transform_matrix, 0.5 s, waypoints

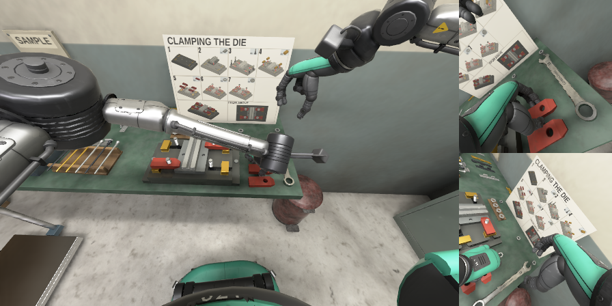R 478 -204 203, 0 0 -100, 92 40 0, 52, tips 15 13 124, 23 80 125, 7 80 125, -10 40 66, -21 39 59. L 421 -140 16, 0 1 -100, -99 11 0, 24, tips 15 -26 124, 24 -65 126, 7 -65 125, -10 -41 63, -21 -39 57. Base. Camera 143 -8 428, 64 -7 -76, -9 -100 1
right matrix: -0.397 0.918 -0.003 0.478 0.918 0.397 -0.004 -0.204 -0.003 -0.005 -1.000 0.203; gripper: 0.052; thumb: 0.015 0.013 0.124; index: 0.023 0.080 0.125; middle: 0.007 0.080 0.125; ring: -0.010 0.040 0.066; little: -0.021 0.039 0.059
left matrix: -0.105 -0.994 0.003 0.421 -0.994 0.105 0.005 -0.140 -0.005 -0.002 -1.000 0.016; gripper: 0.024; thumb: 0.015 -0.026 0.124; index: 0.024 -0.065 0.126; middle: 0.007 -0.065 0.125; ring: -0.010 -0.041 0.063; little: -0.021 -0.039 0.057
base: 0.000 0.000 0.000

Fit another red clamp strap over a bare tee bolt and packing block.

right matrix: -0.397 0.918 -0.003 0.478 0.918 0.397 -0.005 -0.204 -0.003 -0.004 -1.000 0.203
left matrix: -0.105 -0.994 0.003 0.432 -0.994 0.105 0.005 -0.108 -0.006 -0.002 -1.000 0.084; gripper: 0.009; thumb: 0.018 -0.055 0.114; index: 0.021 -0.048 0.120; middle: 0.006 -0.053 0.120; ring: -0.010 -0.041 0.057; little: -0.021 -0.039 0.053
